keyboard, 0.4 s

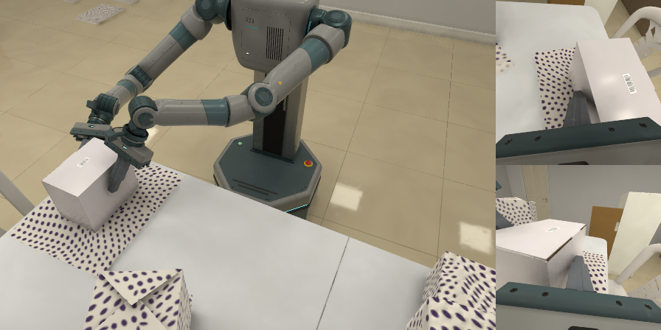R -524 815 784, -18 25 -95, -98 6 20, 0. L -387 810 710, -45 85 -27, -81 -26 53, 0. Camera 915, 1 71 70, 100 -1 0

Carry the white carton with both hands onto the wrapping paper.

R> a36 r5 w16 L> d35 r5 s17
